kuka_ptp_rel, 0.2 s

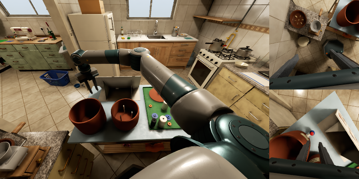R joints 92 12 -93 70 -88 88 42, 710 -28 218, 1 0 -100, 28 -96 1, 36. L joints 13 122 9 115 128 -96 26, 366 485 500, 0 0 -100, 0 -100 0, 128. Torso joints 821. Base. Head -31 43. Camera 127 -38 692, 63 -38 -68, -51 -86 0

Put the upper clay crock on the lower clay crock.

R: PTP_REL {A1 -0.03, A2 8.18, A3 -0.74, A4 12.49, A5 -0.40, A6 -0.96, A7 4.29}
L: PTP_REL {A1 0.06, A2 -0.27, A3 -0.26, A4 0.28, A5 -0.29, A6 0.19, A7 0.12}
SET_torso({t1 2.8})
